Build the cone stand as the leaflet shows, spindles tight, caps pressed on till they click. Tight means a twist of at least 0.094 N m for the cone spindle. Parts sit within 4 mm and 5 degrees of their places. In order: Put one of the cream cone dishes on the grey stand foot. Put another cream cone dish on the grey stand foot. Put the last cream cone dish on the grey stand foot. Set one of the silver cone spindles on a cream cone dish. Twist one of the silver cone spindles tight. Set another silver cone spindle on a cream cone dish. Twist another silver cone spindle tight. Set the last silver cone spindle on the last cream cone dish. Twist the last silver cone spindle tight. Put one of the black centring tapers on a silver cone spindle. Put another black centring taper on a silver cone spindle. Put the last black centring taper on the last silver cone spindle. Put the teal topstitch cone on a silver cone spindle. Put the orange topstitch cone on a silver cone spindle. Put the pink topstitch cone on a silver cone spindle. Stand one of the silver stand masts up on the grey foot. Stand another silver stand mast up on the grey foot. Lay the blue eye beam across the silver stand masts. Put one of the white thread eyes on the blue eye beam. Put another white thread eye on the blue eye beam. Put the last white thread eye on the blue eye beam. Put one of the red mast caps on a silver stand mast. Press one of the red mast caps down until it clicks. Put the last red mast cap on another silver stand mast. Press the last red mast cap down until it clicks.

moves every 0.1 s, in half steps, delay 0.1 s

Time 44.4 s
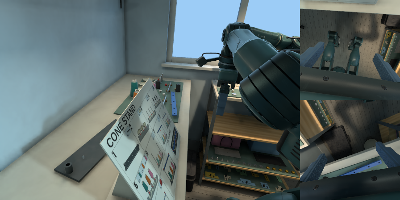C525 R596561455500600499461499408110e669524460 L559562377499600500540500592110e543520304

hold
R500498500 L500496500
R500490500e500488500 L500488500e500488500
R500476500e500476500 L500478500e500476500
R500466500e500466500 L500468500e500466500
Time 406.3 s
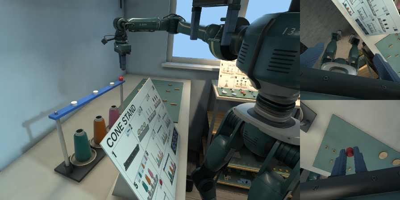C525 R463559477501600500451500587017e531504507 L537512370499600500460500592110e579470309

R438472419500492500500e443472415
R438474419500492500500
R440476420500492502500
R444478426500494502500
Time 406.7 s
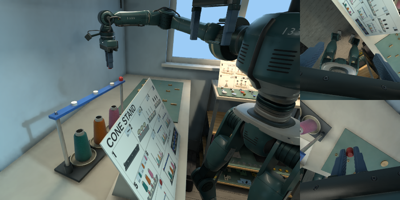C525 R450553459501600500446500584017e518498488 L537512370499600499460500592110e579470309

R457484445500496500500
R472490462498496500500
R485494481
hold
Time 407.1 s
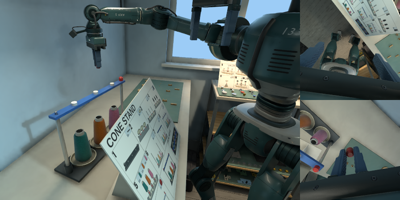C525 R440549447500600500443500582017e511498470 L537512370500600500460500592110e579470309

hold
hold
hold
hold
B501505505
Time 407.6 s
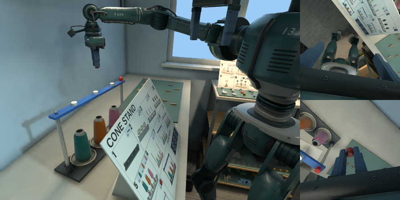C525 R439549446500600500443500582017e510498469 L537512370500600500460500592110e579470309

B502512514
R501500496502500500500 B503521524
B504527530
B505530533
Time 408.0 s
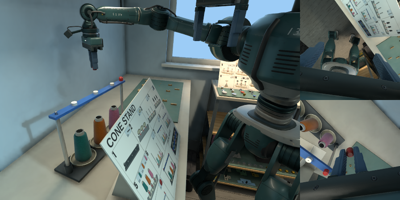C525 R439549435500600499440501580017e509498461 L539512363500600499457501590110e584470303

B505529533
B504525529
B503519522
B501511512
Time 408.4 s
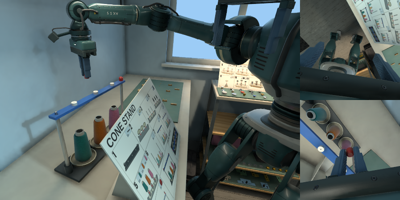C525 R440549408500600500433500574017e507498438 L546512345500600500449500586110e597470288

B504505509
B512507519
B524514535
B531521547
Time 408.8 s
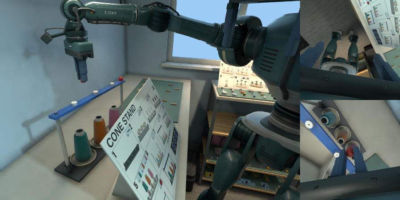C525 R440549394500600499429500571017e505498428 L549511337499600499445501583110e601470283

B531522547
B523516535
B510507516
hold
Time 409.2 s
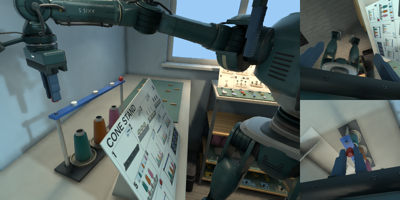C525 R435549355500600501421500561017e495498399 L550512311500600500435500576110e609470267

R500498508
hold
hold
hold
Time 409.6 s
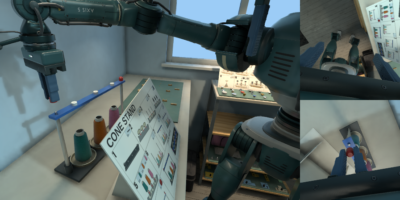C525 R435549356500600500421500561017e495498399 L551511313500600499434500575110e609470267

hold
hold
hold
R500516500
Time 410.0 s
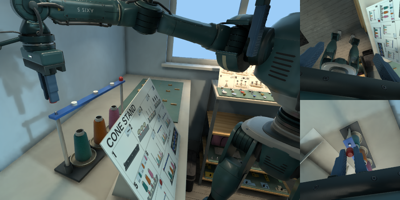C525 R435549355500600500421500561017e495498398 L551512312500600499434500575110e609470267

R500530500
R500532500
R500522500
R500516500
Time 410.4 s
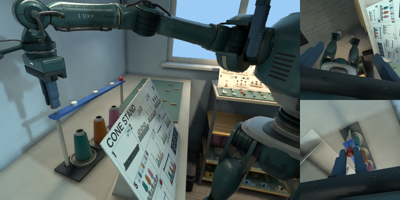C525 R435553355500600500421500561017e495500399 L551512312500600499434500575110e609470267

R500514500
R500516500
R500514500500500500511
R500508500
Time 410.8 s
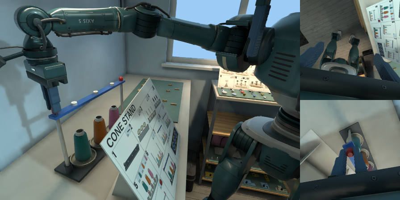C525 R435557355500600500421500561017e495501399 L551512312500600499434500575110e609470267

R500502500
hold
R500498500
R500486500
R500474500500500500472
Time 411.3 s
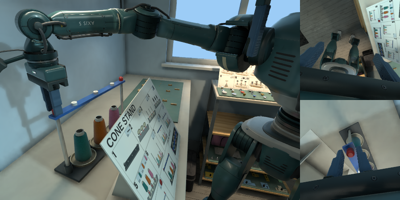C525 R435558355500600500421500561028e494502400 L551512312500600499434500575110e609470267

R502478500
hold
hold
hold
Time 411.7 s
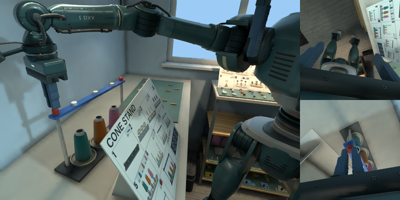C525 R435554355500600500421500561005e495500400 L551512312500600499434500575110e609470267

hold
R500502500
R500510500
R500518500
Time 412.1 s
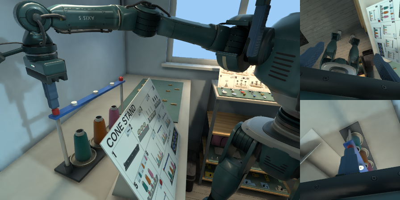C525 R435554355500600500421500561000e495500399 L551512312500600499434500575110e609470267

R500522500
R500528502500500500500
hold
hold
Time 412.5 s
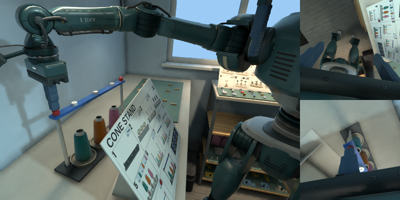C525 R435556355499600499421500561000e495501400 L551511312499600499434500575110e609470267

R496516504
R498506504
R498498502
R500492502500500500528
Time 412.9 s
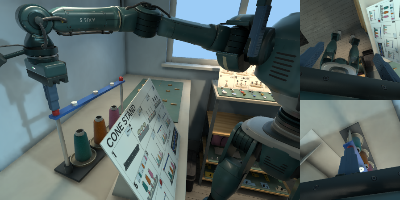C525 R435556355500600499421500561000e495501400 L551512312500600499434500575110e609470267

R500490500500500500500
hold
hold
hold
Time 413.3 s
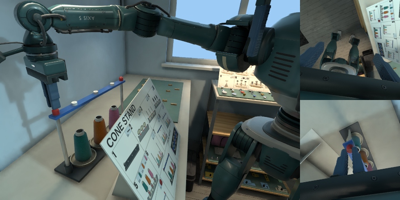C525 R435554355500600500421500561015e495500400 L551512312500600499434500575110e609470267

hold
R500502500
R500516500
R500528500500500500472
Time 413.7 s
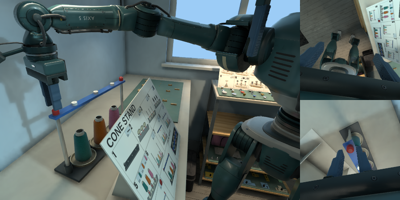C525 R435554355500600500421500561028e495500400 L551512312500600499434500575110e609470267

R500522500
hold
hold
hold
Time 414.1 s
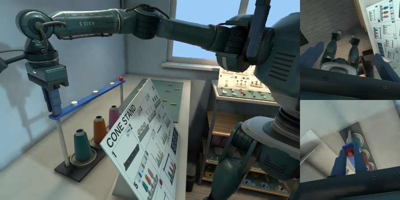C525 R435558355500600500421500561017e494502400 L551512312500600499434500575110e609470267

R500496500
R500492500
hold
hold
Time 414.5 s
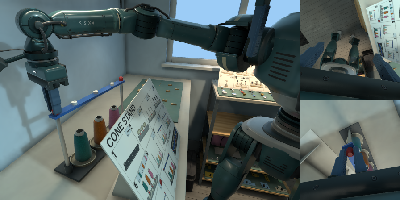C525 R435558355500600500421500561017e494502400 L550512312500600499434500575110e609470267

hold
hold
R500502500
R500506500500500500515
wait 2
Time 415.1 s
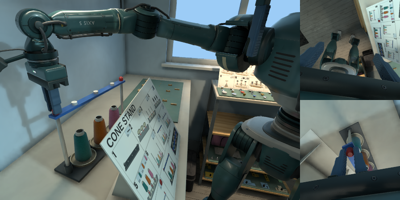C525 R435558355500600500421500561018e494502400 L550512312500600499434500575110e609470267

hold
R500498500
R500478500
R502454500500500500528
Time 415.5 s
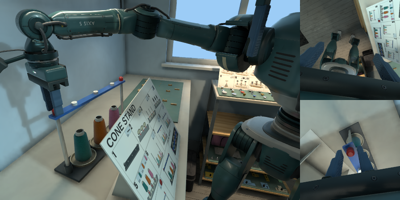C525 R435558355500600500421500561032e494502400 L551512312500600499434500575110e609470267

R518430495
R541424490
R569442482
R589470479500500500500e511468553
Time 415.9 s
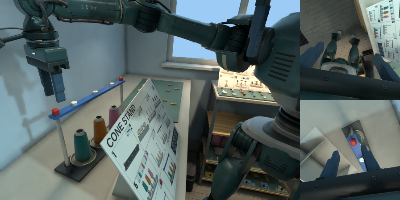C525 R439545354500600500421500561052e496496402 L550512312500600499434500575110e609470267

R597484477e511474549
R591488477e510482537
R571492482e507490522
R549496487e505494514
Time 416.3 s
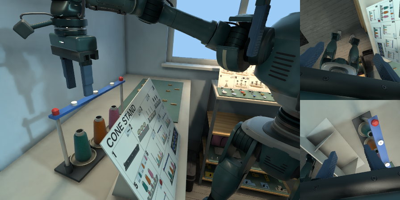C525 R458540349500600500420500561060e498490412 L551512312500600499434500575110e609470267

R526500493
hold
R500500500500500500500
hold
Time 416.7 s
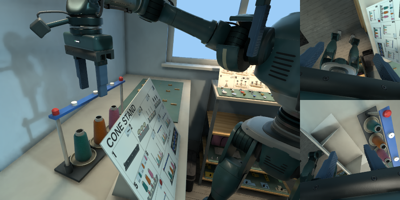C525 R465539348500600500421500561060e499489414 L551512312500600499434500575110e609470267

hold
hold
hold
hold
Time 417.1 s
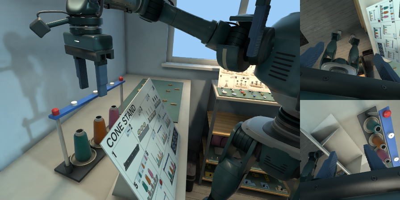C525 R465539348500600500421500561060e499489414 L551512312500600499434500575110e609470267

hold
hold
hold
hold
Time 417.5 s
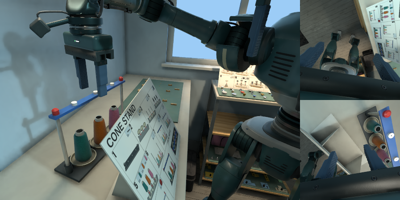C525 R465539348500600500421500561060e499489414 L551512312500600499434500575110e609470267

done
